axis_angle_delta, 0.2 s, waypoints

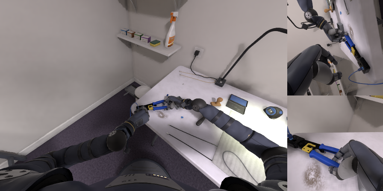R 511 -130 757, -6 51 -86, 93 34 14, 6, tips 16 32 124, 16 59 125, 7 45 62, -10 43 56, -22 42 51. L 416 34 851, 89 16 -42, -20 98 -5, 11, tips 15 -28 125, 15 -65 126, 6 -43 74, -10 -40 66, -21 -39 60. Base. Head 2 50. Camera 128 3 1323, 65 3 -76, 4 -100 0

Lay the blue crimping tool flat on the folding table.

right position: 0.0 0.0 -0.1; rotation: -0.40 0.72 0.57 0.1; gripper: 0.7; thumb: 0.0 -0.2 0.0; index: 0.0 0.1 0.0; middle: 0.0 0.0 0.0; ring: 0.0 -0.1 0.0; little: 0.0 0.0 0.0
left position: 0.0 0.0 0.0; thumb: 0.0 0.0 0.0; index: 0.0 -0.1 0.0; middle: 0.0 0.0 0.0; ring: 0.0 0.0 0.0; little: 0.0 0.0 0.0
base: 0.0 0.0 0.0
